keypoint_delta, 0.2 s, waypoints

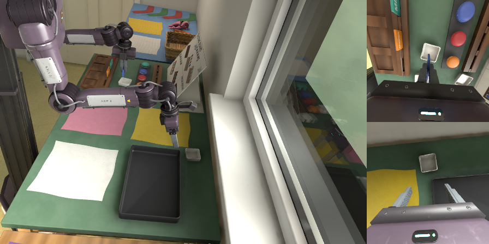R 91 753 864, 29 96 0, 0 0 -100, 85. L -194 749 1338, 0 100 0, 100 0 0, 5. Base. Camera 846, 10 61 78, 99 -16 0

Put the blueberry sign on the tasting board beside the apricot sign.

R500500500 L466501486494499499503499499 B500500500
